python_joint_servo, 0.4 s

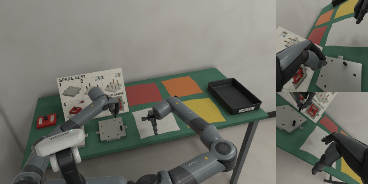R joints 64 92 -58 104 -94 56 -157, 571 -266 921, 0 0 -100, 99 17 0, 96, tips 17 -13 122, 29 106 123, 6 107 125, -18 107 121. L joints 71 25 -47 80 54 -76 26, 685 -44 930, -1 1 -100, -84 54 1, 0, tips 17 -39 123, 24 -52 124, 6 -58 124, -14 -42 56. Torso joints 519. Base. Camera -315 -205 1778, 82 1 -58, -3 -100 -6
right.servo_j([1.111, 1.602, -1.006, 1.821, -1.633, 0.971, -2.737])
right.gripper.move(0.096)
right.move_thumb(0.017, -0.013, 0.122)
right.move_index(0.029, 0.106, 0.123)
right.move_middle(0.006, 0.107, 0.125)
right.move_ring(-0.018, 0.107, 0.121)
left.servo_j([1.240, 0.436, -0.813, 1.389, 0.935, -1.327, 0.453])
left.gripper.move(0.000)
left.move_thumb(0.017, -0.039, 0.123)
left.move_index(0.024, -0.052, 0.124)
left.move_middle(0.006, -0.058, 0.124)
left.move_ring(-0.014, -0.042, 0.056)
torso.move(0.519)
base.move(0.000, 0.000, 0.000)

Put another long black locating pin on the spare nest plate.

left.servo_j([1.249, 0.366, -0.850, 1.295, 0.901, -1.264, 0.451])
left.move_thumb(0.019, -0.055, 0.116)
left.move_index(0.023, -0.045, 0.121)
left.move_middle(0.006, -0.047, 0.119)
left.move_ring(-0.013, -0.042, 0.056)
